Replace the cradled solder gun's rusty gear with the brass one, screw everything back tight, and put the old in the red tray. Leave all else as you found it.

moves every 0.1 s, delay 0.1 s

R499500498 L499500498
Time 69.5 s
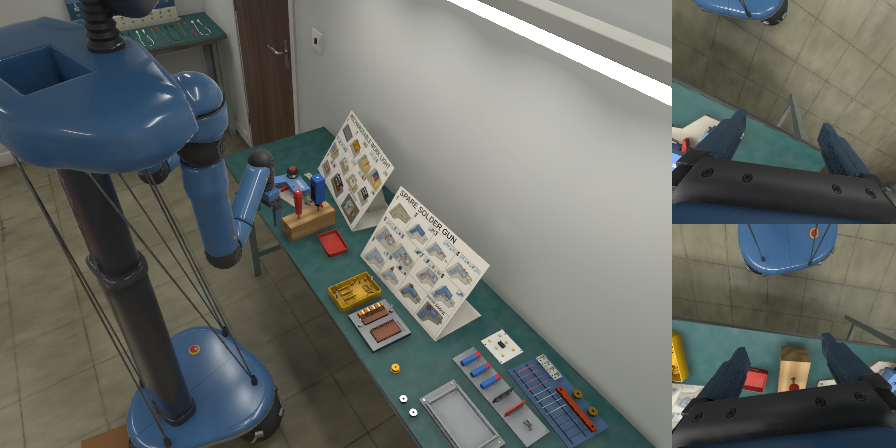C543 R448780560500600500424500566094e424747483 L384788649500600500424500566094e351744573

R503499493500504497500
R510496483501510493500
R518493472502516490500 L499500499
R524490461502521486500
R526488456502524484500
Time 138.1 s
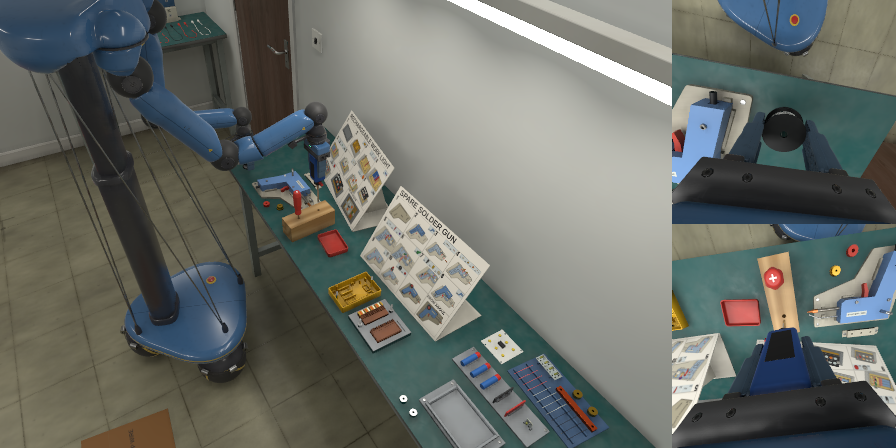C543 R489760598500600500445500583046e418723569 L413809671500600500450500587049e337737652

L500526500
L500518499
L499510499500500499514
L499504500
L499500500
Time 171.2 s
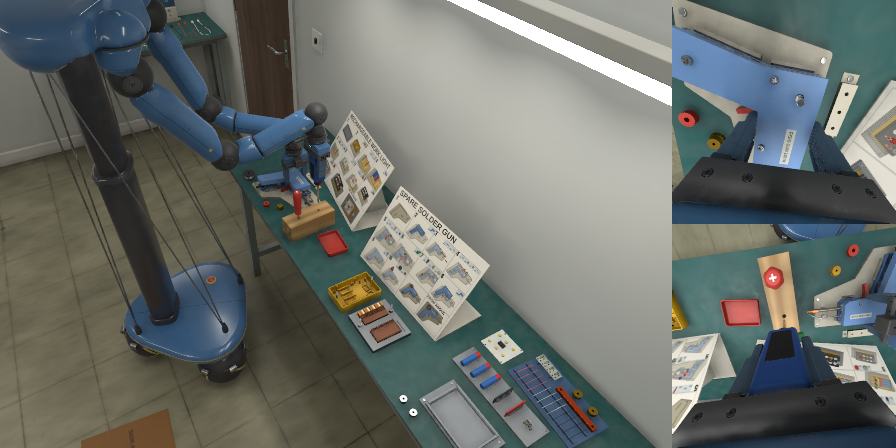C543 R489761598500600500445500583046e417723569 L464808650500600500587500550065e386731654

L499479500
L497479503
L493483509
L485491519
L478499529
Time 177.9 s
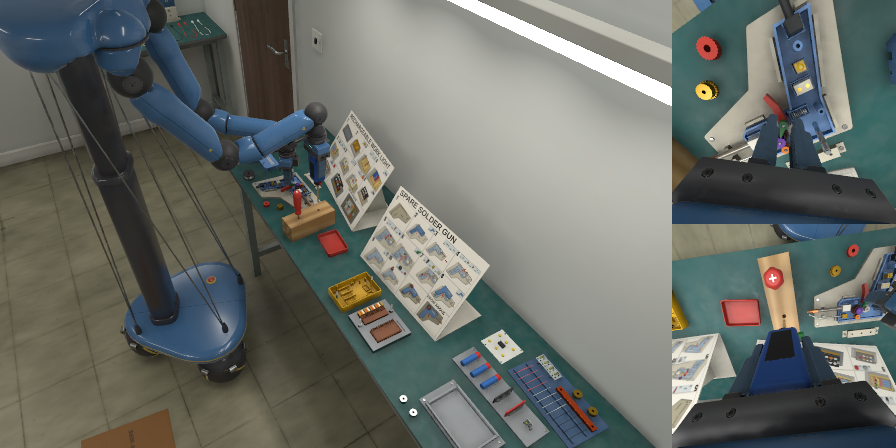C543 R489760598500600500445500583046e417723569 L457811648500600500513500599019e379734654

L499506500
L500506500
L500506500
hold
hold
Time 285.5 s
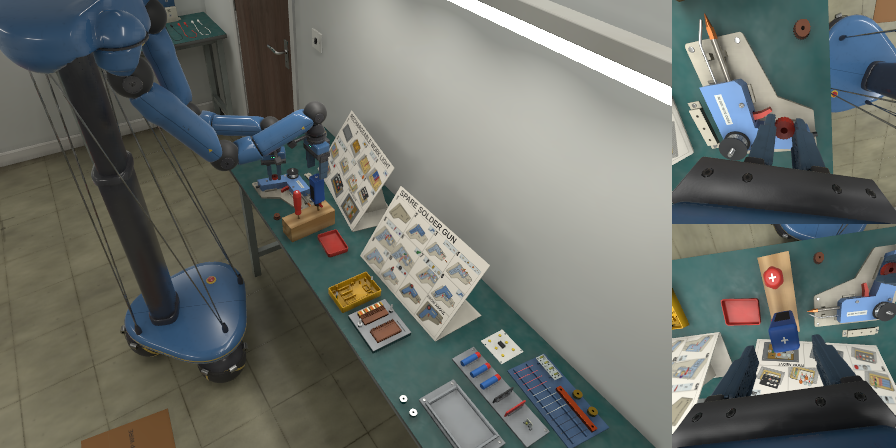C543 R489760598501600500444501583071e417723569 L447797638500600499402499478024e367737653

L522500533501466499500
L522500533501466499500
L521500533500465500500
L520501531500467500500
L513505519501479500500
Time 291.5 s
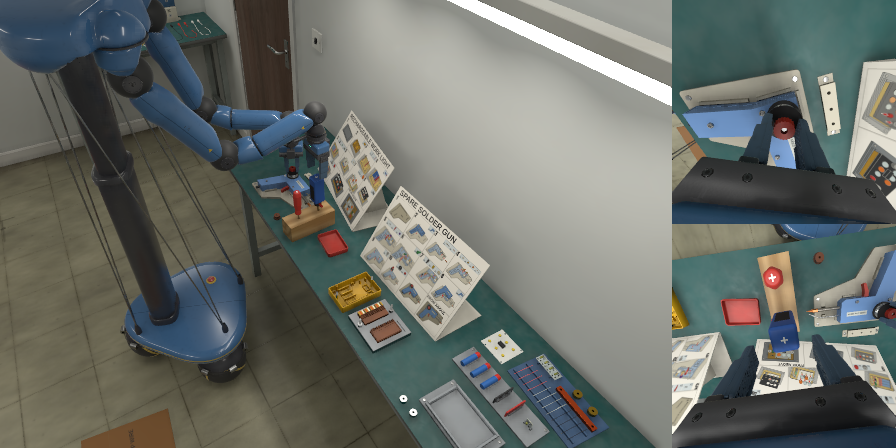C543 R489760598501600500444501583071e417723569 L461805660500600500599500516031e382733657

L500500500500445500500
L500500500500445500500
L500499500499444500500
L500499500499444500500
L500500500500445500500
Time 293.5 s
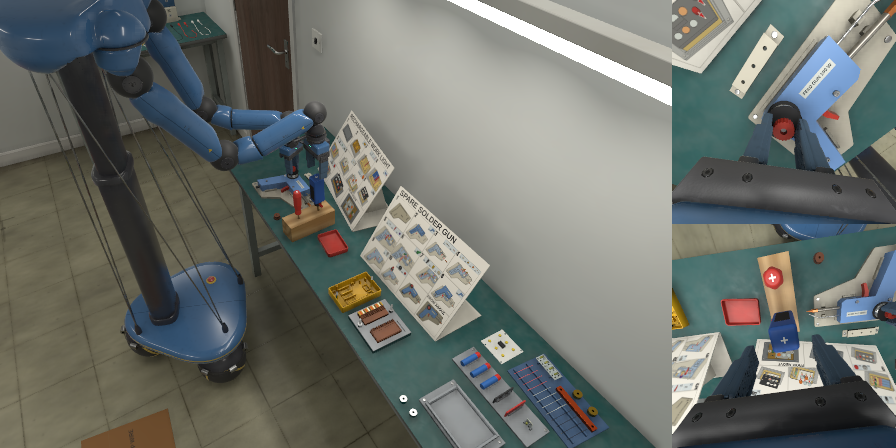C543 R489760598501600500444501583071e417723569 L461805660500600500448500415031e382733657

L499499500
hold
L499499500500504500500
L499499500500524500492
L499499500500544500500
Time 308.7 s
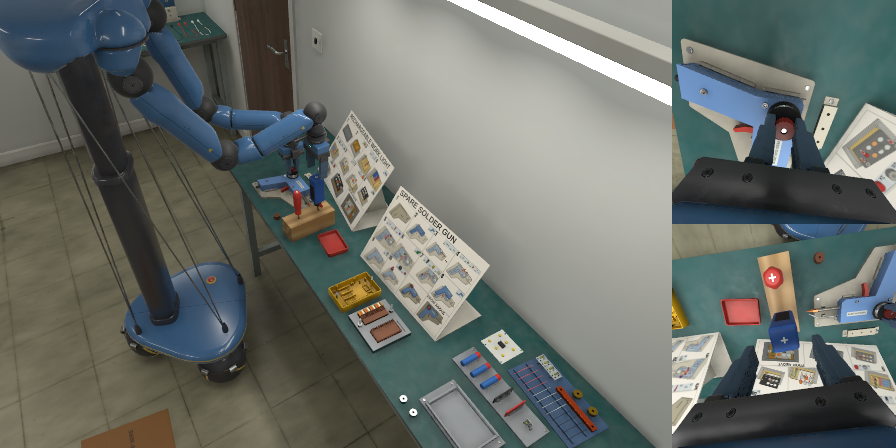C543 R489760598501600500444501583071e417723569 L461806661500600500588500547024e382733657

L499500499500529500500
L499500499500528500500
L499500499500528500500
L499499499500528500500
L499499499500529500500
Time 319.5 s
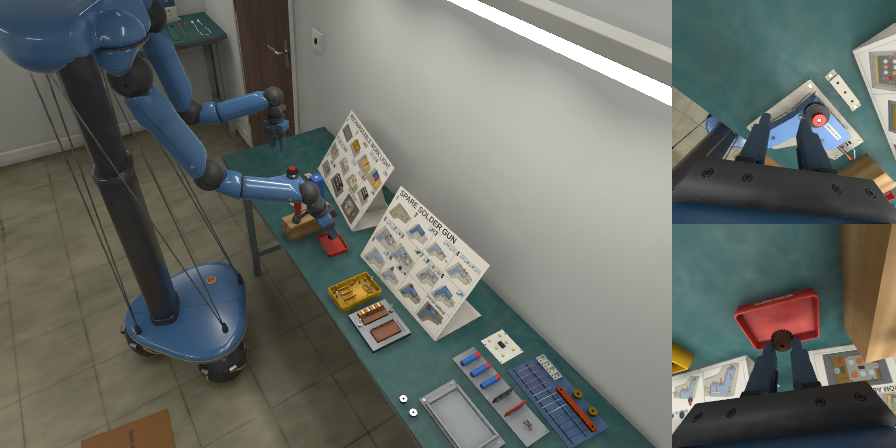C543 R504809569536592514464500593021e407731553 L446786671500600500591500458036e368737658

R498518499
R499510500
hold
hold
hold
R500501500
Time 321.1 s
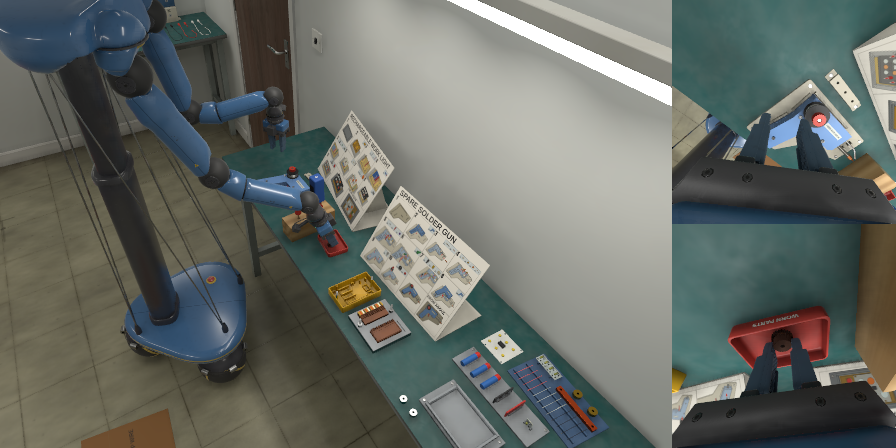C543 R504817569537592514464500593021e411729554 L446786671500600500591500458036e368737658

hold
hold
R500500500500500500513
R499500499
hold
R500500500
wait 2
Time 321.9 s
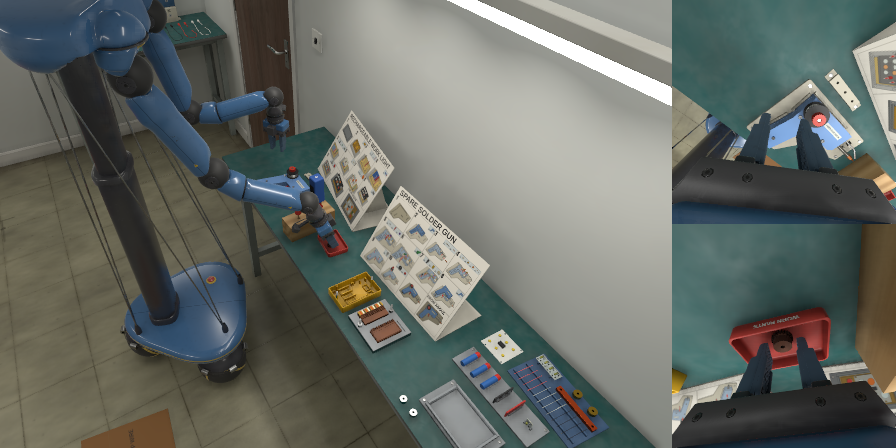C543 R504818569537592514464500593034e411729553 L446786671500600500591500458036e368737658

hold
R500494500
R500485500
R498478498
R495474496
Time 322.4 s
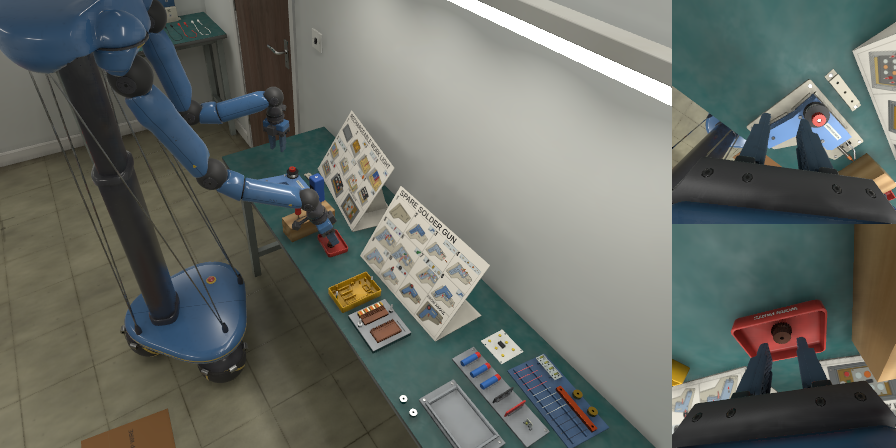C543 R504813569537592514464500593034e409730553 L446786671500600500591500458036e368737658

R493470492
R490467488
R488466487
R487466487
R489471488
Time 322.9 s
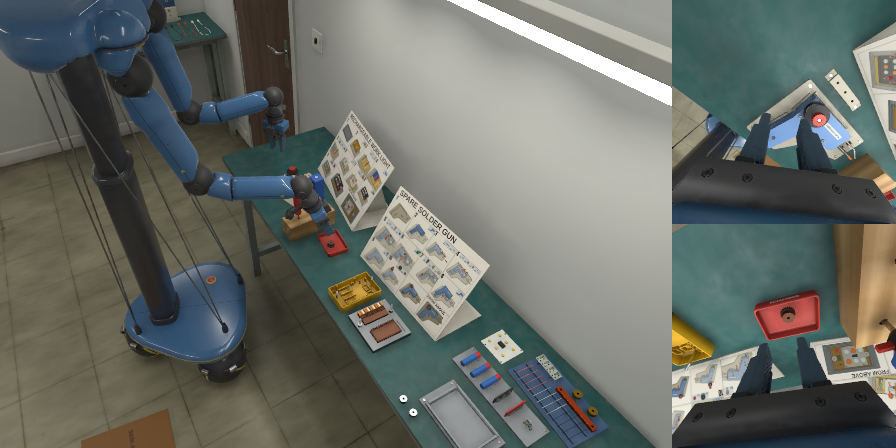C543 R499796563537592514464500593034e399734551 L446786671500600500591500458036e368737658

R493478492
R496488495
R499495498
hold
hold
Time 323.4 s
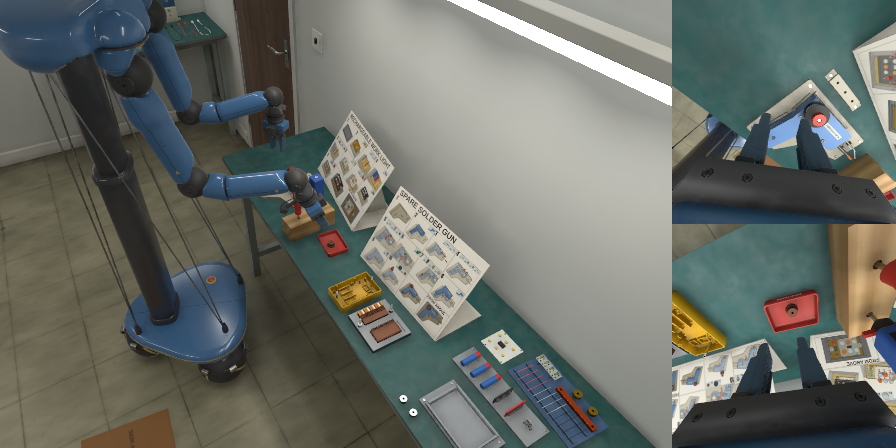C543 R496787560537592514464500593034e395735550 L446786671500600500591500458036e368737658

R498499499500500500540 L499499500500500500540
R490495493500500500540 L494498500500500500540
R480490486500500500540 L489496500500500500540
R469486480500500500540 L486495500500500500540
R462482475500500500540 L486495501500500500540
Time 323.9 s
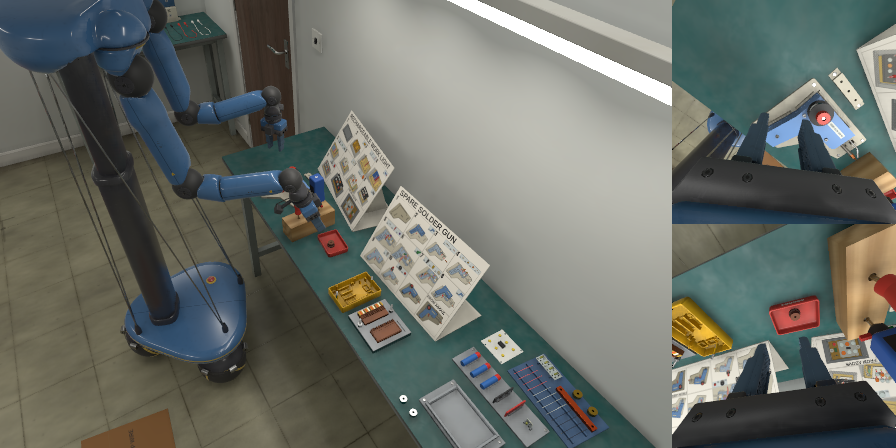C543 R490784556537592514464500593047e390736549 L443785672500600500591500458047e365737658

R460481473500500500540 L486496501500500500540
R460481473 L486496500
R460481473 L487496500
R462482474 L489496501
R470486479 L493498501
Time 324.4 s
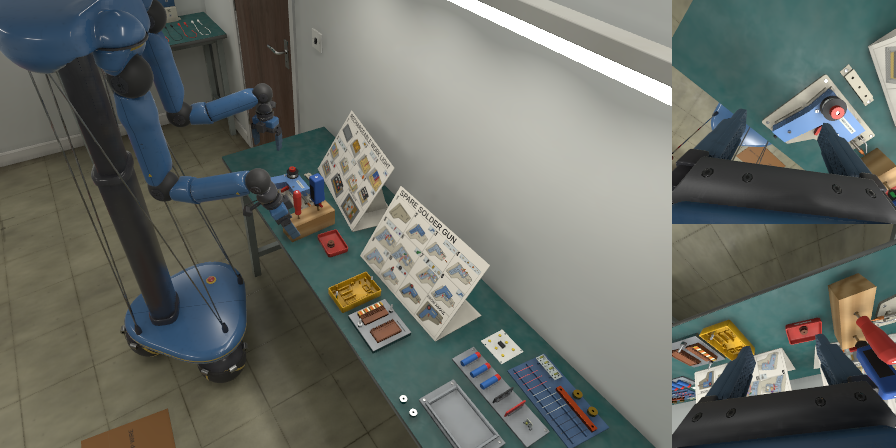C543 R468774541537592514464500593087e372738549 L436782672501600500591499458094e359738657

R479490485 L497499500
R490495492
R498499498
hold
hold
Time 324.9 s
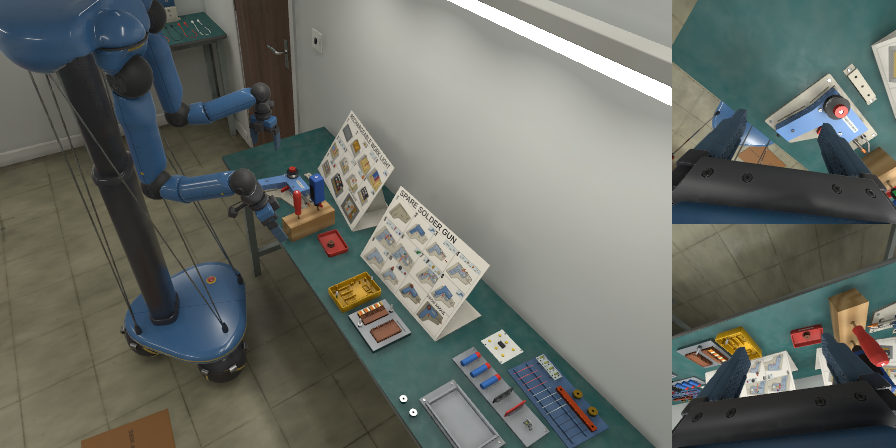C543 R461770535537592514464500593094e366738551 L434782672500600500591500458094e357738657

hold
hold
hold
hold
hold
hold
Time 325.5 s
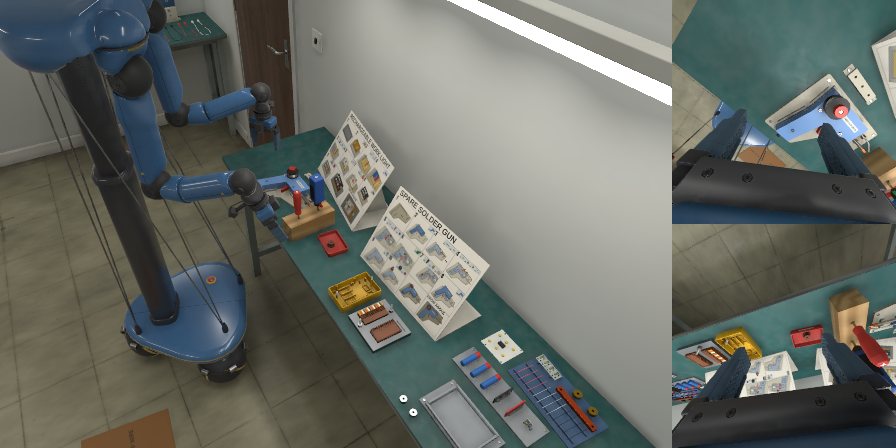C543 R461770535537592514464500593094e366738551 L434782672500600500591500458094e357738657

hold
hold
hold
hold
hold
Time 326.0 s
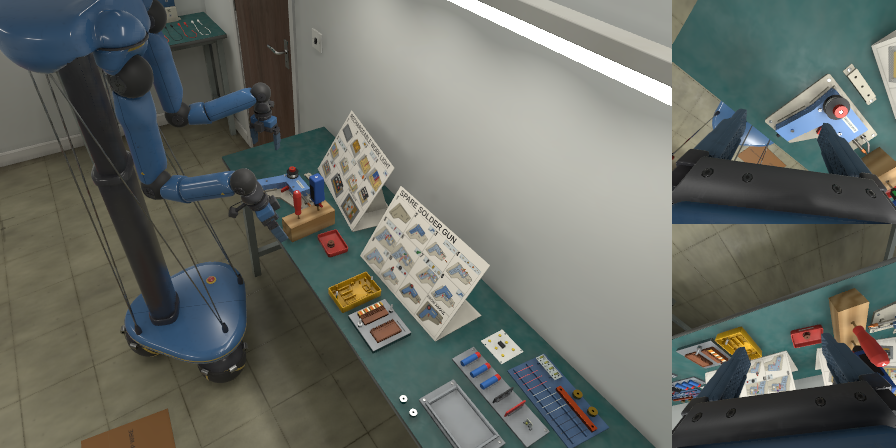C543 R461770535537592514464500593094e366738551 L434782672500600500591500458094e357738657

done
